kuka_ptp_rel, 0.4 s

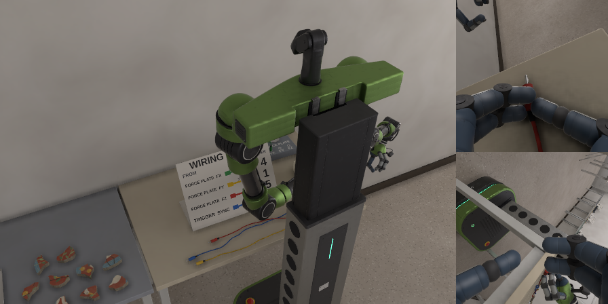R joints 69 32 42 8 -102 134, 188 -593 -8, -62 60 -51, -67 -7 74, 22, tips 0 -20 129, 12 19 130, -12 19 131. L joints -76 9 80 36 -77 27, 136 -349 7, 5 -73 -68, -84 34 -43, 0, tips 0 8 127, 12 -5 129, -12 -12 132. Torso joints 631. Base. Camera -890 757 1487, 68 -35 -65, -48 -88 -3

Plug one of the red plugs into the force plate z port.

R: GRIP(21.4)
L: PTP_REL {A1 -0.01, A2 -0.12, A3 1.22, A4 -0.14, A5 -0.89, A6 0.65}
L: SET_thumb({thumb_x 0.0, thumb_y -5.7, thumb_z -4.1})
L: SET_index({index_x 0.0, index_y 5.4, index_z -2.6})
L: SET_middle({middle_x 0.0, middle_y 7.0, middle_z -5.2})
